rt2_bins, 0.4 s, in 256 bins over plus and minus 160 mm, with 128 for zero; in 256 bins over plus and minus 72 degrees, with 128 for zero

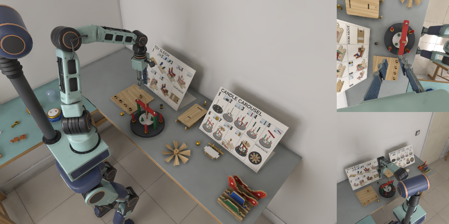R 466 78 279, 0 -1 -100, -91 -40 1, 38. Base. Camera -143 -784 1148, 47 50 -73, 73 -68 0

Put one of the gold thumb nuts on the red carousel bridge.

0 99 169 77 128 128 145 175 128 128 128
